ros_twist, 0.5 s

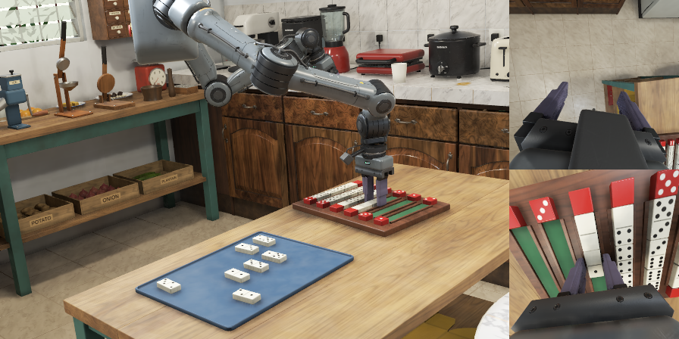R 498 -405 857, 0 0 -100, -48 88 0, 34. L 580 255 1058, 41 7 -91, 33 -94 7, 94. Base. Camera -57 -2026 1434, 14 95 -27, 98 -17 -8

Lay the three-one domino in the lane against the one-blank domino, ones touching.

right_twist: {linear: {x: -0.002, y: 0.000, z: 0.038}, angular: {x: 0.00, y: 0.00, z: 0.00}}
right_gripper: {position: 0.044}
left_twist: {linear: {x: 0.000, y: 0.000, z: 0.000}, angular: {x: 0.00, y: 0.00, z: 0.00}}
left_gripper: {position: 0.094}
cmd_vel: {linear: {x: 0.000, y: 0.000}, angular: {z: 0.000}}
